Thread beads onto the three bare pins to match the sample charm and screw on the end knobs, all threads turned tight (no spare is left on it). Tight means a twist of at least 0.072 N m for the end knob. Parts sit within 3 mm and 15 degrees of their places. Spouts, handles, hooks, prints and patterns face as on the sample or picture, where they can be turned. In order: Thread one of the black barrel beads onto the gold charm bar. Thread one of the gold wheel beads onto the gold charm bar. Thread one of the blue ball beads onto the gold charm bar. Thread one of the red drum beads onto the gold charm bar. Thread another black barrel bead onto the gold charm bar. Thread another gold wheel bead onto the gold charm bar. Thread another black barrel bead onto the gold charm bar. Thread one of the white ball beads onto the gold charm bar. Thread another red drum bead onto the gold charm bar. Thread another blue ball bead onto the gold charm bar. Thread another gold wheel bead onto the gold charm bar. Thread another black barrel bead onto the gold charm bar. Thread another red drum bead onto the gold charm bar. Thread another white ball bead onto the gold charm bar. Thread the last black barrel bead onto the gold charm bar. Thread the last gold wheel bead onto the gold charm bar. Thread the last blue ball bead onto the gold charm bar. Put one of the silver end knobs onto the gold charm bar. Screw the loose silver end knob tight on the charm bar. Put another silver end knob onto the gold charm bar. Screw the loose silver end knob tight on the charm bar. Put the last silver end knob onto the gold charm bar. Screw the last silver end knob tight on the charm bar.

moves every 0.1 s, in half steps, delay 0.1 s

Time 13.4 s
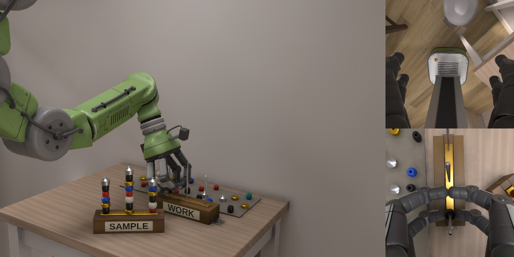C513 R493593493537590478449500414000t518490630i518506630m482514630r482486630e432545440 L359563510500600500598500519126t518574647i518426647m482426647r482574647e336521439

Rt500491500r500493501
Rm500504500
Rt500500499i500502500r500498500
hold
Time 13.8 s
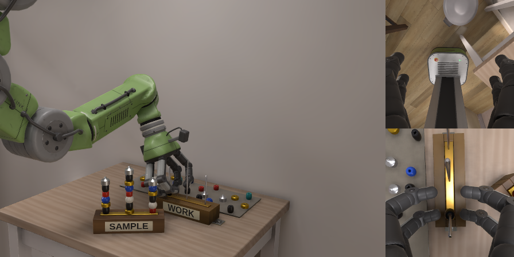C513 R493593493537590478449500414030t518477631i518522631m482522631r482478631e432545440 L359563510500600500598500519126t518574647i518426647m482426647r482574647e336521439

R499484496
R499460496
R494440509
R486430526499496499500
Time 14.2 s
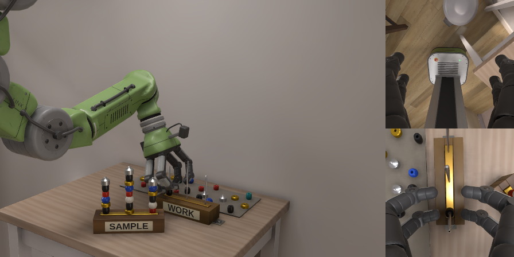C513 R493589493537590478449500414029t518477630i518523631m482523631r482477630e432544440 L359563510500600500598500519126t518574647i518426647m482426647r482574647e336521439

R475442551496492496500
R461474577496490493500
R455500593496490493500
R455516595496488490500
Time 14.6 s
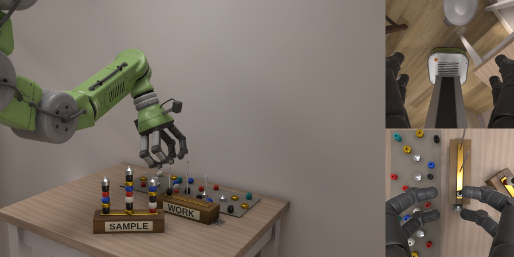C513 R488578504541589478453500412029t518477630i518523631m482523630r482477630e433538448 L359563510500600500598500519126t518574647i518426647m482426647r482574647e336521439

R456524594497488492500
R456532591498488493500
R459536583500488492500
R461542574500488492500
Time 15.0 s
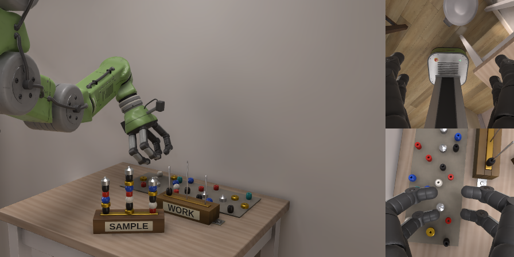C513 R479584525548585478461499408029t518477630i518523631m482523630r482477630e432537463 L359563510500600500598500519126t518574647i518426647m482426647r482574647e336521439

R471544556500492494500
R482540533501494499500
R492528514
R496514501
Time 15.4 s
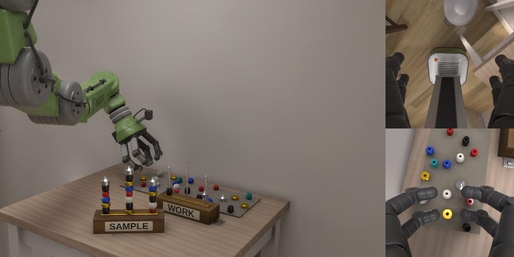C513 R472593538553582480466499406029t518477630i518523631m482523630r482477630e429537474 L359563510500600500598500519126t518574647i518426647m482426647r482574647e336521439

hold
hold
hold
R500510500
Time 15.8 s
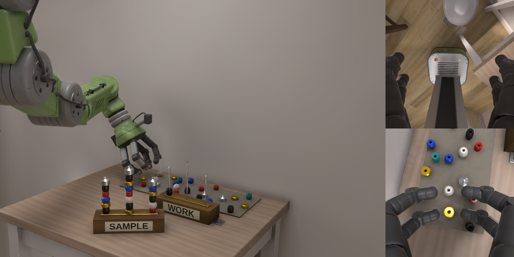C513 R472595539553583481467500406029t518477630i518523631m482523630r482477630e429537474 L359563510500600500598500519126t518574647i518426647m482426647r482574647e336521439

R503522500
R501524499
R497522497t500503500i500497500m500497500r500503500
R497514497t500506500i500495500m500495500r500505500
